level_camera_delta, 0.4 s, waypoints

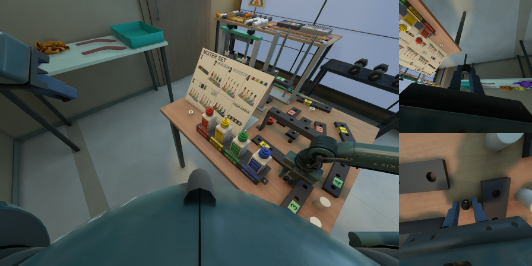R 347 535 216, 0 100 1, 69 1 -73, 30. L -259 149 225, -1 80 60, -100 -1 -1, 17. Base. Head 0 50. Camera 548, 0 77 64, 100 0 0

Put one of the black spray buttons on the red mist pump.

R500505500500500501470 L500500500500500500483 B500500500 E500500
